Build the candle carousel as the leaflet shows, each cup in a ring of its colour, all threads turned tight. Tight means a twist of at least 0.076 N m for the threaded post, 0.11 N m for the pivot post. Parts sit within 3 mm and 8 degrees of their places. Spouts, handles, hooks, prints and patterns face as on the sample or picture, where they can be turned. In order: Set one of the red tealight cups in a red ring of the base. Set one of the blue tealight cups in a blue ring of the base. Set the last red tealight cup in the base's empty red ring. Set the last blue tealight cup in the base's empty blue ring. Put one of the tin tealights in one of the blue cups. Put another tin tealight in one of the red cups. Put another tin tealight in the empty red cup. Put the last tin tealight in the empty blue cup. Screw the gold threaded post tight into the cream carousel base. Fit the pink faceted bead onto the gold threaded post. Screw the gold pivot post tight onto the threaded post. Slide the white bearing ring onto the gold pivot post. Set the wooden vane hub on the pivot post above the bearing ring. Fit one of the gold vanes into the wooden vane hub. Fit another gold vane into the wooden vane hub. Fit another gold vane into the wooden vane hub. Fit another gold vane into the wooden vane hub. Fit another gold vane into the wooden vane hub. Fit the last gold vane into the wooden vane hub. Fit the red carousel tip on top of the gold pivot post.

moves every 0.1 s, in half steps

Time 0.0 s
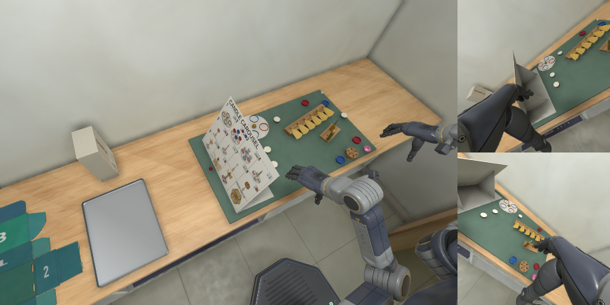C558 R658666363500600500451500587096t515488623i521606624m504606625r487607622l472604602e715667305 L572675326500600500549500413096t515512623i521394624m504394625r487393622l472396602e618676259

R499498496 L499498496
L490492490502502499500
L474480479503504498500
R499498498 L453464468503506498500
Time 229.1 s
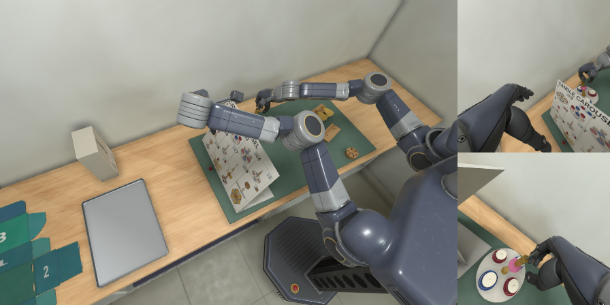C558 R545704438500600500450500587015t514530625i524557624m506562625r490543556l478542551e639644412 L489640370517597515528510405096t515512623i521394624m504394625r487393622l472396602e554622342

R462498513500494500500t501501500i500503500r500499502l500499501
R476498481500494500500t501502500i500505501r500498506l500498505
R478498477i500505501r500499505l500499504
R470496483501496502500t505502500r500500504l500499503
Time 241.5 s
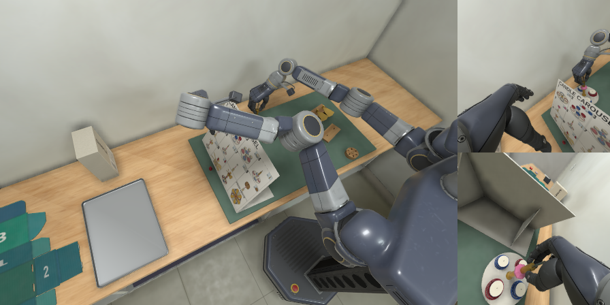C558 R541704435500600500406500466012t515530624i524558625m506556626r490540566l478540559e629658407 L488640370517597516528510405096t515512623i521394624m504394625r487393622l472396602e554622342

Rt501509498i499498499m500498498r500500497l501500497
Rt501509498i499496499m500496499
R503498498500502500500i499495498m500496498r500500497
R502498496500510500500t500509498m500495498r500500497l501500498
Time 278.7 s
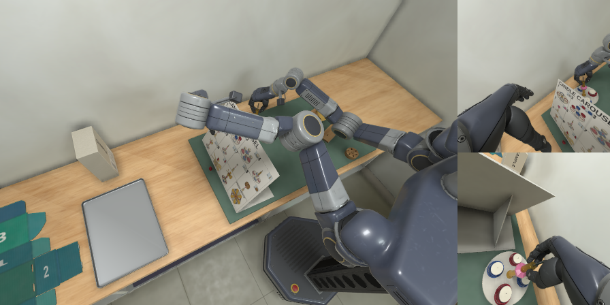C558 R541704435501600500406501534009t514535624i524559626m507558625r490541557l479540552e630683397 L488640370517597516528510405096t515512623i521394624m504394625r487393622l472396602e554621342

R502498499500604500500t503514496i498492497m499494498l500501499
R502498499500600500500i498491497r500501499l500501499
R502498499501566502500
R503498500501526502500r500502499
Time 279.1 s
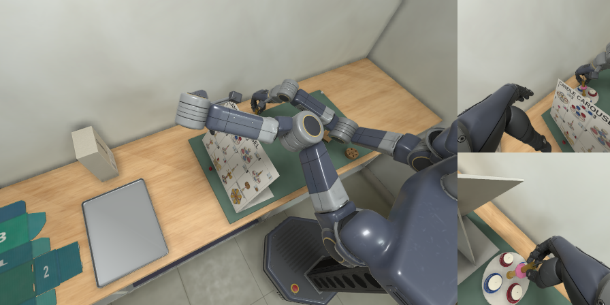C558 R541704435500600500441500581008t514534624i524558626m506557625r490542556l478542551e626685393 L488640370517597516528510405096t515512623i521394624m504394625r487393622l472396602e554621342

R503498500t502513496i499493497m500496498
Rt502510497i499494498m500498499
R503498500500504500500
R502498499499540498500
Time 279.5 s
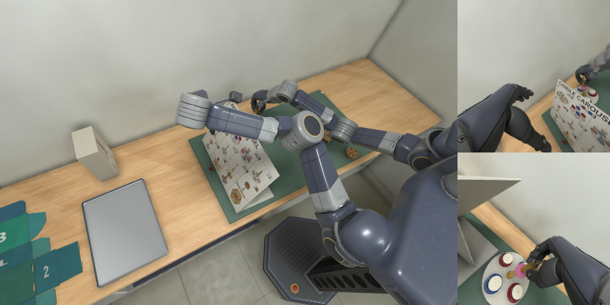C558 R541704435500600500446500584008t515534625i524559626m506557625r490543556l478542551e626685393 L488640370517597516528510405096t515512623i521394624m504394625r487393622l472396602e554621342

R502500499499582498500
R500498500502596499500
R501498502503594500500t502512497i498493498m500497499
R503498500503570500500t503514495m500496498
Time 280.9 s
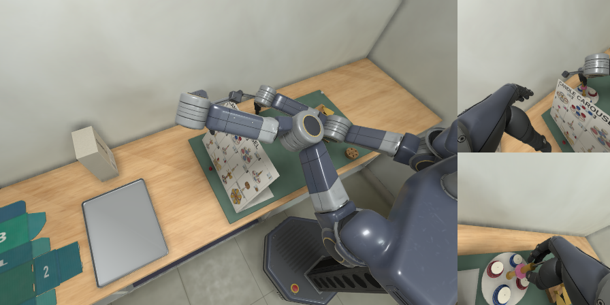C558 R541704435500600500519500598015t513531625i524561626m506560625r490543556l478542551e609672384 L488640370517597516528510405096t515512623i521394624m504394625r487393622l472396602e554621342

Rt501498500r500496503l500499504
Rr500499505l500499503
Rt501501500r500499503l501499505
Rr500501505
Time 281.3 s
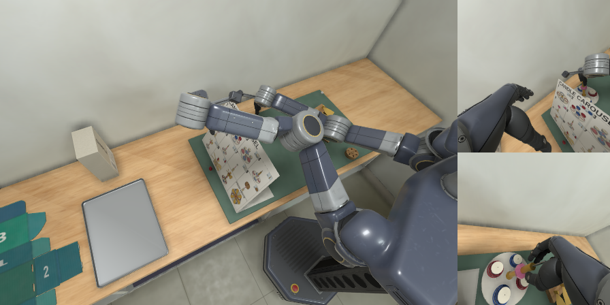C558 R541704435500600500519500598020t514529625i524565626m506564625r490541560l478540555e609672384 L488640370517597516528510405096t515512623i521394624m504394625r487393622l472396602e554621342

R503498500500496500500m500501501l500500503
R503498500500486500500r500501503l500500502
R503500500500462500500i500499500r500500502
R503500498500428500500e557554532
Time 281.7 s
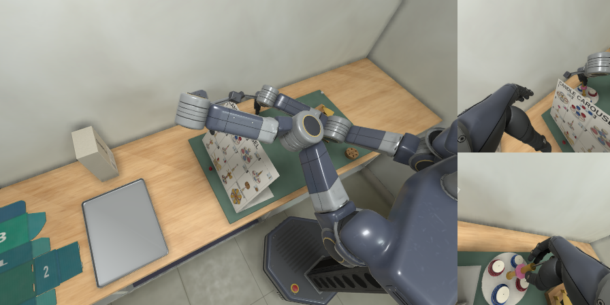C558 R541704435501600500505500600020t515529625i524565626m506565626r490541564l478540558e613676386 L488640370517597516528510405096t515512623i521394624m504394625r487393622l472396602e554621342

R504500499498404501500l501500501
R504500499498396501500r500499501
R504498499500394500500l501499501
R502498499500394500500
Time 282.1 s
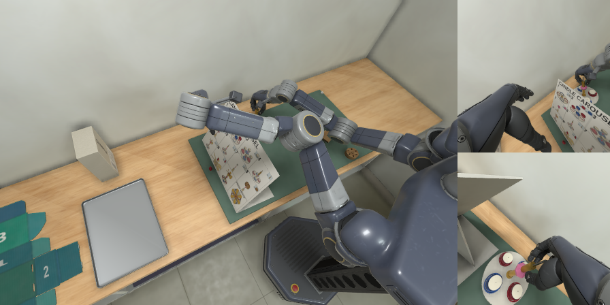C558 R541705435501600500434501575020t515529625i524564626m506565626r490540566l479539559e626686393 L488640370517597516528510405096t515512623i521394624m504394625r487393622l472396602e554622342

R502498499498396501500
R503498500498398501500
R501496502498404501500
R500496500498416501500
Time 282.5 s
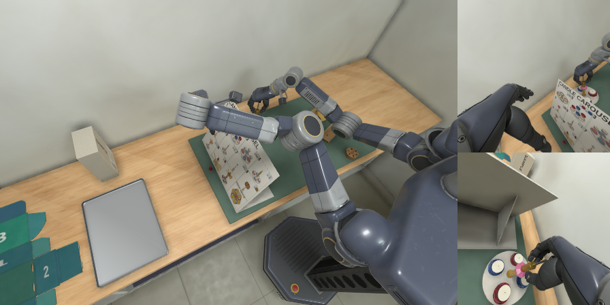C558 R541705435501600501402501517020t515529625i524564626m506565626r490540566l479539560e628681398 L488640370517597516528510405096t515512623i521394624m504394625r487393622l472396602e554622342

R500498497498426501500
R502498496500440503500
R502496496501466502500
hold
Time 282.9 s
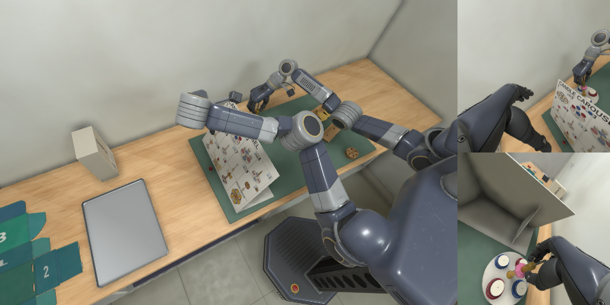C558 R541704435500600500406500466020t515529625i524564626m506565626r490540566l479539560e623668399 L488640370517597515528510405096t515512623i521394624m504394625r487393622l472396602e554622342

hold
hold
R504500499
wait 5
R502498496
hold
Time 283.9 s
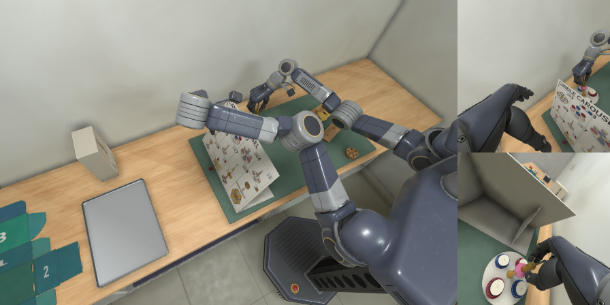C558 R541704435500600500406501466020t515529625i524564626m506565626r490540566l479539560e623668399 L488640370517597516528510405096t515512623i521394624m504394625r487393622l472396602e554622342

hold
R502498496t500503500i500497500m500497500
Rt500506500i500494500m500494500
Rt500506500i500494500
Rt500502500i500494500m500494500
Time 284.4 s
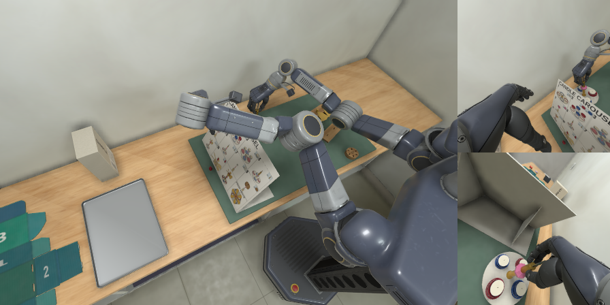C558 R541704435501600500406501466012t515533625i524559626m506560626r490540566l479539560e622668399 L488640370517597516528510405096t515512623i521394624m504394625r487393622l472396602e554622342

R502498496498510501500i500498499m500494499
R503500498500524500500t500500499m501496499
R504500499500550500500t501510497i499496498m500498498l500500499
R503500498500574500500t502515496i499494499m500497498r500500497l500500498
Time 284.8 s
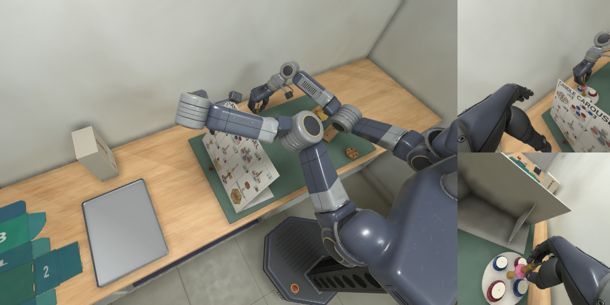C558 R541704435501600500401501486010t514532625i524558625m506557626r490540566l479539560e626676399 L488640370517597515528510405096t515512623i521394624m504394625r487393622l472396602e554622342

R503498498500588500500t502516496m499496498l501500497e527554490
R503498498500596500500t503515496i498492498m500494497r500500497
R500498497500600500500t504516495i498491497m500492496r500500497l501501497
R500500497500604500500r500500497
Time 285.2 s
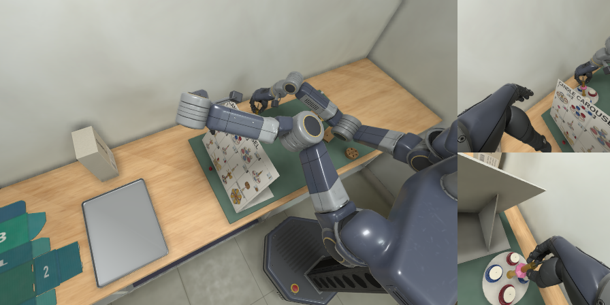C558 R541704435501600500416501554008t513535625i525558626m506558626r490540562l479539556e629685395 L488640370517597515528510405096t515512623i521394624m504394625r487393622l472396602e554622342

R500498497501582502500r500500497l500500498
R500498497501540502500t506516495r500500497l500500498
R502498499
Rt508516495r500501498l500501498
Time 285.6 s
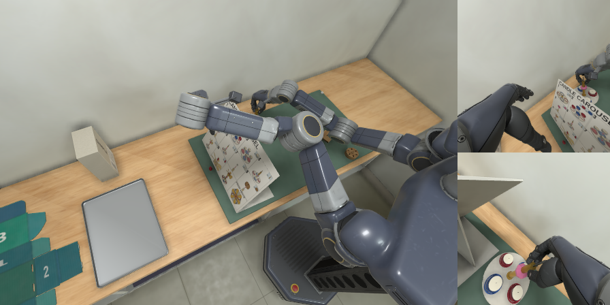C558 R541704434499600500441499581007t511535624i525556626m507558626r490540559l479540553e626686393 L488640370517597516528510405096t515512623i521394624m504394625r487393622l472396602e554622342

hold
hold
Rt509516495r499501499l500501499
R500498500
hold
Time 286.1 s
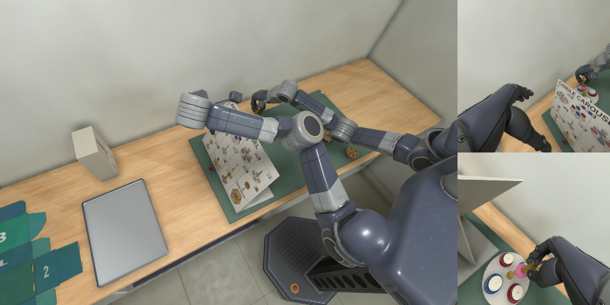C558 R541704434500600500441500581007t512535625i525556626m507558625r490541557l478541552e626685393 L488640370517597516528510405096t515512623i521394624m504394625r487393622l472396602e554622342

Rt510517495r500501499l500501499
hold
hold
R500498500499546498500
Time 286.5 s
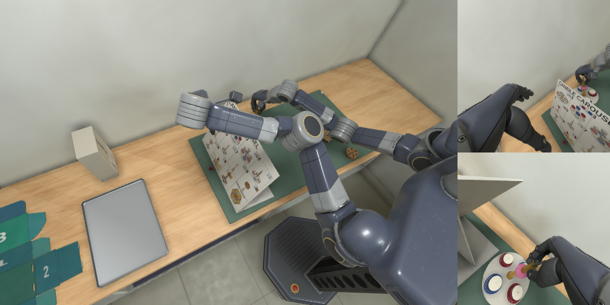C558 R541704435500600500441500581007t513534625i525556626m507558625r490542556l478542551e626685393 L488640370517597516528510405096t515512623i521394624m504394625r487393622l472396602e554622342

R500498500499590498500
R499498498502600499500
R502498499503596500500
R504498499503568500500
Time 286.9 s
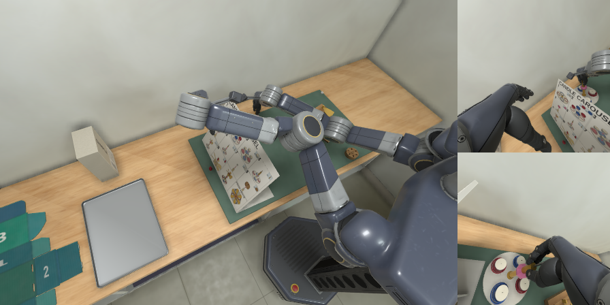C558 R540704435500600500506500600007t516534625i524554625m507559626r490542556l478542551e612675386 L488640370517597516529510405096t515512623i521394624m504394625r487393622l472396602e554622342

R506498498502530499500t506517494i498495498m499490496r500501499
Rt500514495m499489495
R508496497500502500500t496510496m499488495
Rt493510496m499492496
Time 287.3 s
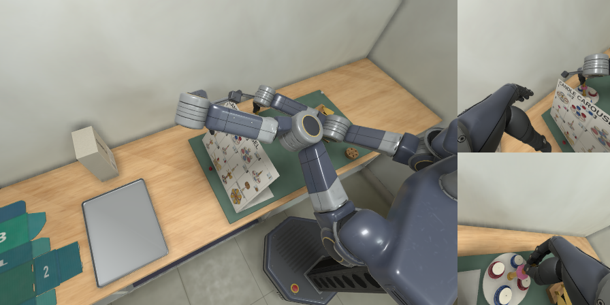C558 R540704435500600501519499598000t524541623i523553625m507558625r490543556l478542551e609671384 L488640370517597515528510405096t515512623i521394624m504394625r487393622l472396602e554622342

hold
Rt494510496m499492497
Rt494507497i499498499m500494497r500500501l500499501
Rt493499499i500504500m500499498r500500503l500500503
Rt492491501i501509501m500504500r500498508l501498504
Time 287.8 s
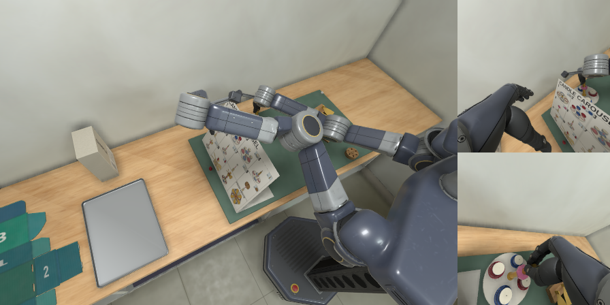C558 R540704435500600501520499598002t523540623i523555624m506560625r490543558l478542553e609671384 L488640370517597516528510405096t515512623i521394624m504394625r487393622l472396602e554622342

Rt492489501i501510501m500505500r500498506l501498507
Rt491489501m500505500
Ri500504500m500503500r500500502l500499504
Rt499498500m500501500r500500502
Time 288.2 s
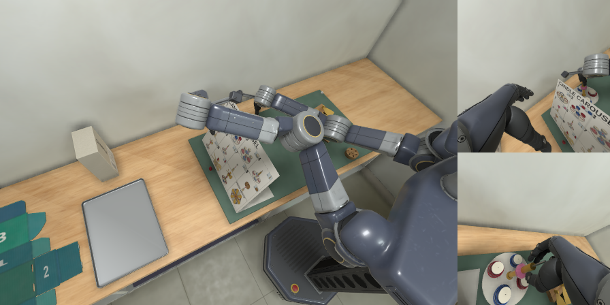C558 R541704434500600500520499598022t514528624i524564625m506565625r490541563l478539559e609671384 L488640370517597516528510405096t515512623i521394624m504394625r487393622l472396602e554622342

Rt501501500r500500502
R503500500500494500500r500500502
R503500500500484500500
R504498499500458500500e535530526
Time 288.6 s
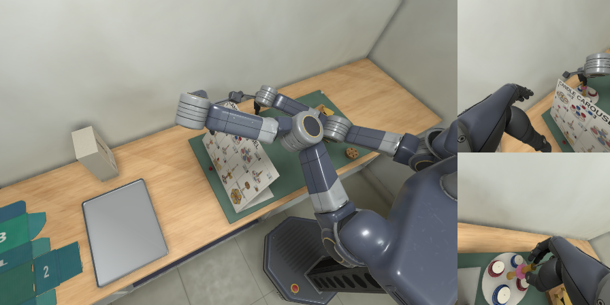C558 R540704435500600500510500600020t515529624i524565625m506565625r490541566l478539559e610673385 L488640370517597516528510405096t515512623i521394624m504394625r487393622l472396602e554622342

R503498498498424501500
R504500499498404501500
R504500499500396500500r500499500
R503498500500394500500
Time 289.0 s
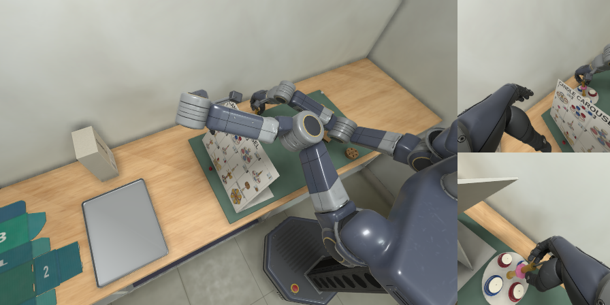C558 R541705435501600500441500581020t515529624i524565625m506565625r490540566l478539559e624684392 L488640370517597516528510405096t515512623i521394624m504394625r487393622l472396602e554622342

R502498499498394501500
R502498499498396501500
R502498499498398501500
R502496499498404501500
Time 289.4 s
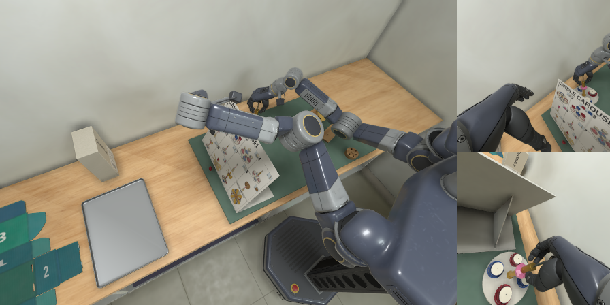C558 R541704435501600500401501515020t515529624i524565625m506565625r490540566l478539559e629683397 L488640370517597516528510405096t515512623i521394624m504394625r487393622l472396602e554622342

R502496499500418503500
R502498499501428502500
R502498499500442500500
R502498496500468500500
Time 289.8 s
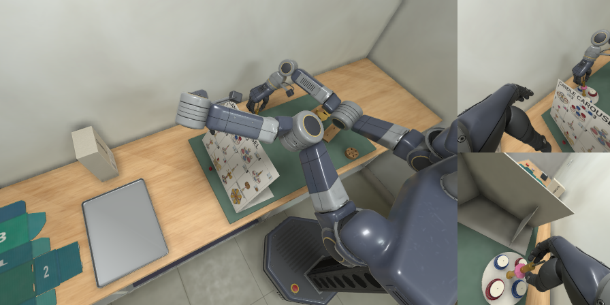C558 R540704435500600500405500468020t515529624i524565625m506565625r490540566l478539559e623669399 L488640370517597515528510405096t515512623i521394624m504394625r487393622l472396602e554622342

hold
hold
hold
hold
R503498498
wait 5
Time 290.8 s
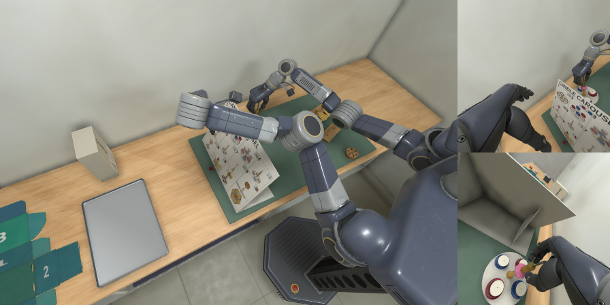C558 R541704435501600500406501466020t515529624i524565625m506565625r490540566l478539559e622668399 L488640370517597516528510405096t515512623i521394624m504394625r487393622l472396602e554622342

R505498496
hold
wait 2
R503500498t500504500i500495500m500495500
R505502496
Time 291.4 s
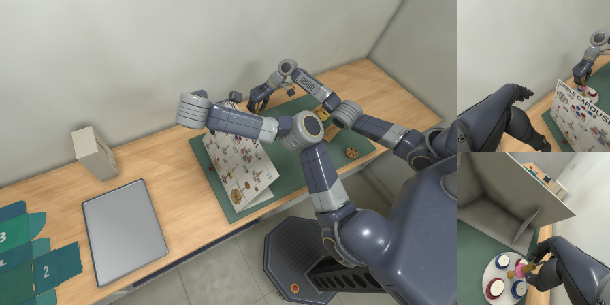C558 R541704435501600500406501466019t515530624i524564625m506564625r490540566l478539559e623668399 L488640370517597516528510405096t515512623i521394624m504394625r487393622l472396602e554622342

Rt500504500i500495500m500495500
Rt500504500i500495500m500495500
Rt500501500i500495500m500495500
R503498498500502500500t501506499i499497499m500497499
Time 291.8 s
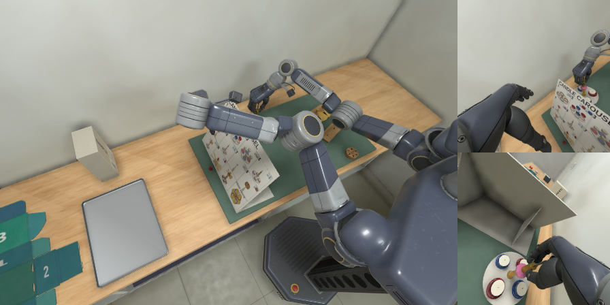C558 R541705434501600500406501466011t515533625i524558626m506559626r490540566l478539559e623669399 L488640370517597516528510405096t515512623i521394624m504394625r487393622l472396602e554622342

R503498498500512500500t503521492i498490496m500490495r500501498l501500498
R503498498500524500500t505536482i497484492m499484490r500500497
R503498498501530502500t506539479i496482491m499482489r500500497l501501497
R503498498501530502500i495481491m498480488r500500497
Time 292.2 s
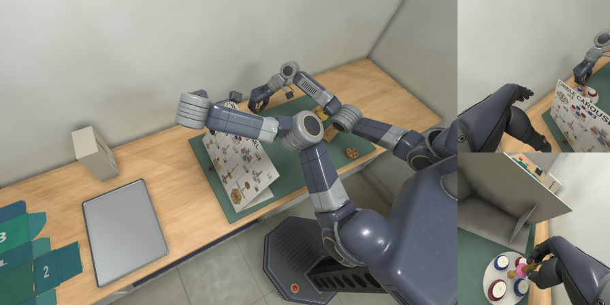C558 R541705434501600500402501478006t514536624i525556625m506559625r490540564l479539558e626675399 L488640370517597515528510405096t515512623i521394624m504394625r487393622l472396602e554622342

R500496497500530500500m501480489r500500497l501500498
R498496501500530500500m503482490r500500497l500500498
R502496499500518500500i501475489m501482490r500500497l500500498
hold
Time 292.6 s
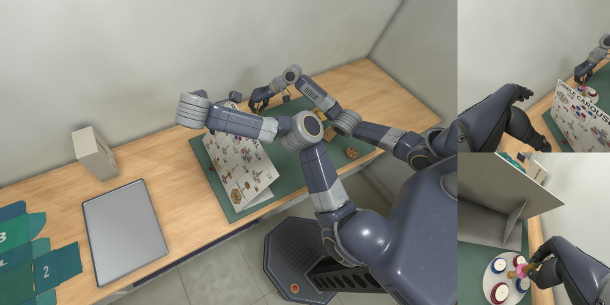C558 R541705434500600500400500499007t512535624i517560625m504556624r490540560l479540555e628680398 L488640370517597515528510405096t515512623i521394624m504394625r487393622l472396602e554622342

Rm501485491r500501497l500501498
Rt506536480i494475488m501498500l500501498
R496496495500502500500t506536480i492474488
R498496497500516500500i492478490m501492496r499501499l500501499e505500504
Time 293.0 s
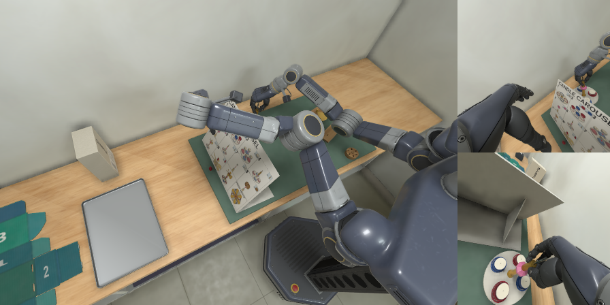C558 R542705435500600500400500502000t514540623i526559626m505547620r491541557l479541552e628680398 L489640370517597515528510405096t515512623i521394624m504394625r487393622l472396602e554622342

R499498496500530500500
R500498497500536500500
R499496496501536502500t507535481i490480492m500490495r500502499l500501499
R499498496503538500500
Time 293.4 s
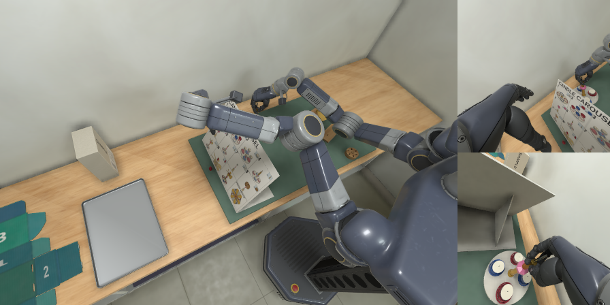C558 R542705435500600499404500526000t514544621i528553625m505548621r490542556l478542551e631684398 L489640370517597515528510405096t515512623i521394624m504394625r487393622l472396602e554622342

R499498498502536499500
R497500502502522499500i492478490m500485492
hold
R496500498
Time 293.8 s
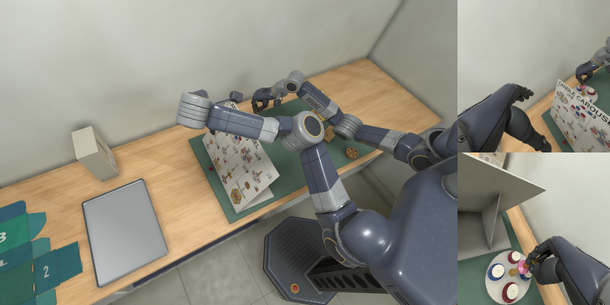C558 R542704435500600499409501542000t515546622i527554626m505550622r490543556l478542551e631685397 L488640370517597515528510405096t515512623i521394624m504394625r487393622l472396602e554622342

Rt506531481
hold
R500498497t506532480i492483491m500484491
R506496501
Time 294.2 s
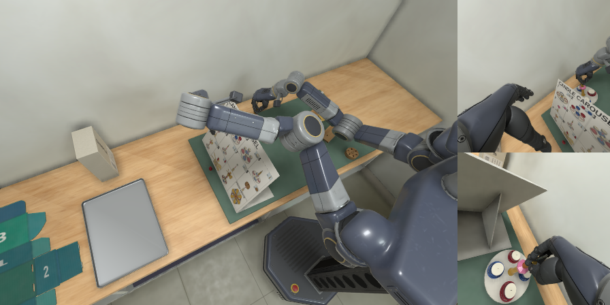C558 R542705434501600500409501542000t515546622i527551625m505550623r490543556l478542551e631685397 L488640370517597516528510405096t515512623i521394624m504394625r487393622l472396602e554622342

R508492504
R508486504
R505480504t505530481i492482491
R504476502
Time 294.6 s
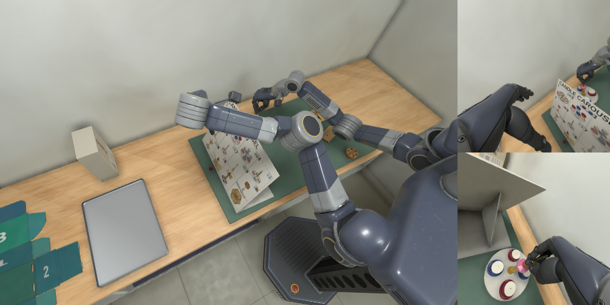C558 R543704435501600500409501542000t515547621i527552625m504550623r490543556l478542551e632685397 L488640370517597515529510405096t515512623i521394624m504394625r487393622l472396602e554622342

R502472499
R499472496
R501472494
hold
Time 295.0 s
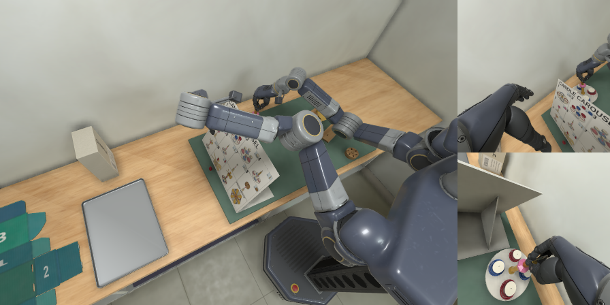C558 R543700435501600500409501542000t515547621i526553625m504550623r490543556l478542551e631683398 L488640370517597515528510405096t515512623i521394624m504394625r487393622l472396602e554621342

hold
hold
hold
hold
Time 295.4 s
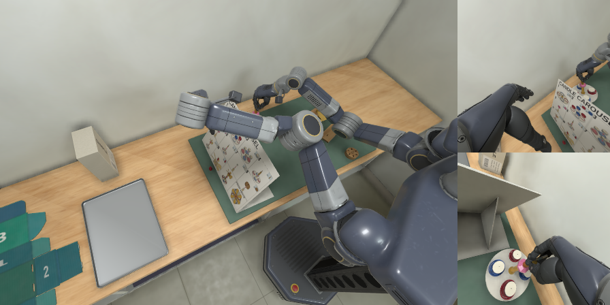C558 R543700435501600500409501542000t515547621i526553625m504550623r490543556l478542551e631683398 L488640370517597515528510405096t515512623i521394624m504394625r487393622l472396602e554621342

hold
hold
hold
hold
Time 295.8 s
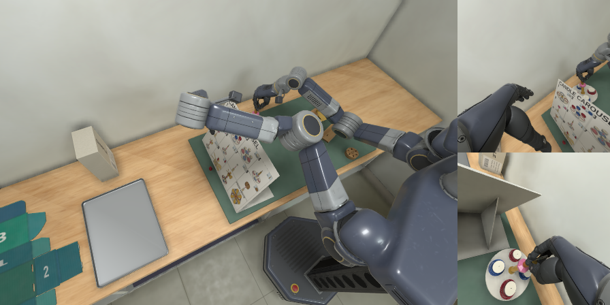C558 R543700435501600500409501542000t515547621i526553625m504550623r490543556l478542551e631683398 L488640370517597515528510405096t515512623i521394624m504394625r487393622l472396602e554621342

hold
hold
hold
hold
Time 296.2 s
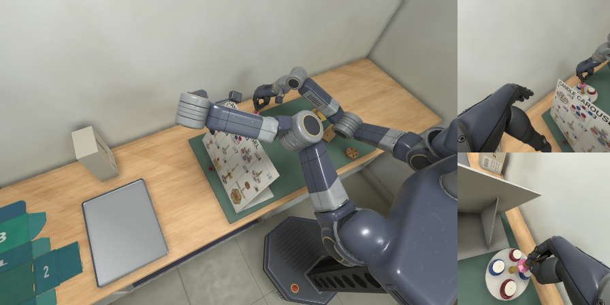C558 R543700435501600500409501542000t515548621i526553625m504550623r490543556l478542551e631683398 L488640370517597515528510405096t515512623i521394624m504394625r487393622l472396602e554621342

hold
hold
hold
hold
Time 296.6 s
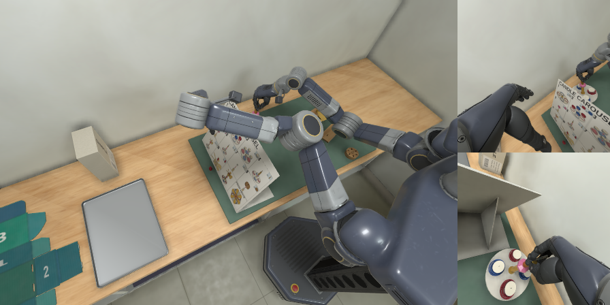C558 R543700435501600500409501542000t515548621i526553625m504550623r490543556l478542551e631683398 L488640370517597515528510405096t515512623i521394624m504394625r487393622l472396602e554621342

hold
hold
hold
hold
R503494498
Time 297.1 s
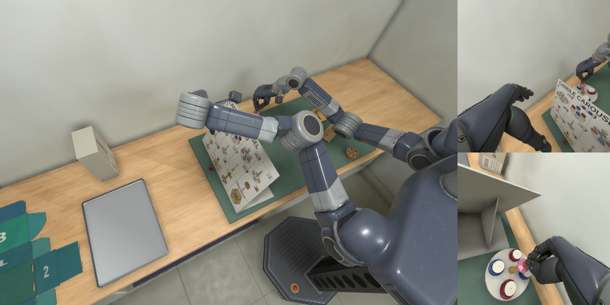C558 R543700435501600500409501542000t515548621i526553625m504550623r490543556l478542551e631683398 L488640370517597515528510405096t515512623i521394624m504394625r487393622l472396602e554621342

R504496499
R507500500
R509502498
R507502500
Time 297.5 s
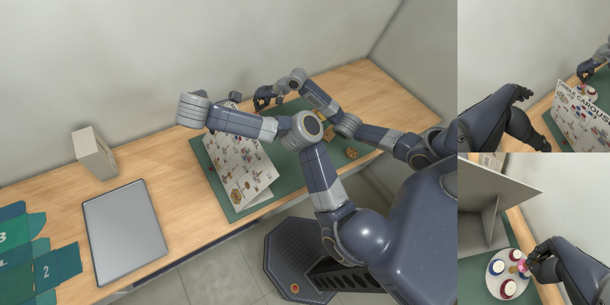C558 R544702435501600500409501542000t515548621i526553625m504550623r490543556l478542551e632685397 L488640370517597515528510405096t515512623i521394624m504394625r487393622l472396602e554621342

R507500500
R506498498
R503498498
R502498499
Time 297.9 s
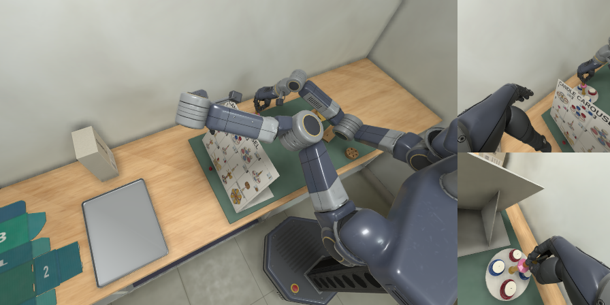C558 R545704436501600500409501542000t515548621i526553625m504550623r490543556l478542551e633686397 L488640370517597515528510405096t515512623i521394624m504394625r487393622l472396602e554621342

R502496496500500503500
R502494496
R503494498
hold
hold
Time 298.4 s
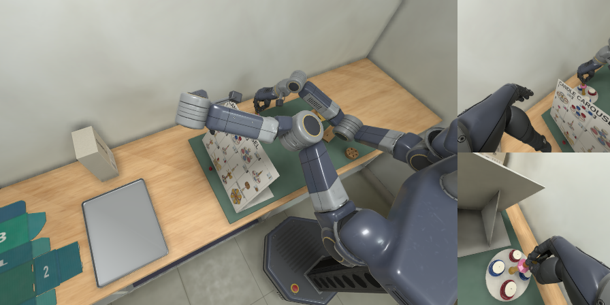C558 R545704436500600500409500542000t515548621i526553625m504550623r490543556l478542551e633686397 L488640370517597515528510405096t515512623i521394624m504394625r487393622l472396602e554621342

hold
Rt499492501i502508501m500499500l501500500
Rt498480502i499508501
Rt499480502i499508501m500499500
R503502500t498480502i498509500
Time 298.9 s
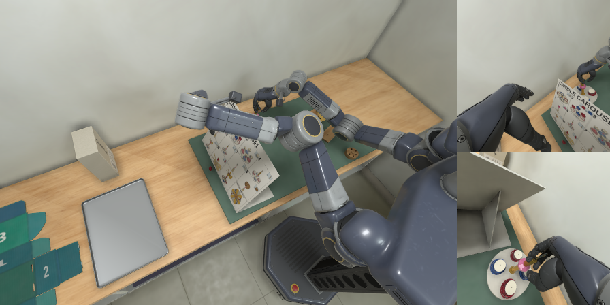C558 R544704435500600500409500542012t514530623i527561626m503555626r490543556l479542551e633686397 L488640370517597516528510405096t515512623i521394624m504394625r487393622l472396602e554622342

Rt499495501i497509500
Rt499502501i497509500
Rt500505500i497508499
R502502503502502499500t500504500i498508499
